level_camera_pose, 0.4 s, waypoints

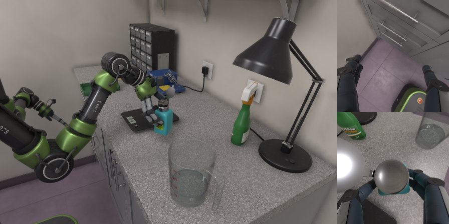R -10 372 652, 51 82 -28, -47 0 -88, 46, tips 0 -31 144, 12 32 146, -12 32 146. L -661 695 1144, 26 87 43, 85 0 -52, 126, tips 0 75 145, 12 -74 147, -12 -74 147. Camera 1397, 1 47 88, 100 -2 0
R498593413551582472453500412046t500500500i500500500m500500500 L335674536526587543585500448126t500500500i500500500m500500500

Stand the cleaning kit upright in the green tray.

R472589447557582496493499400031t500524492i500480495m500480495
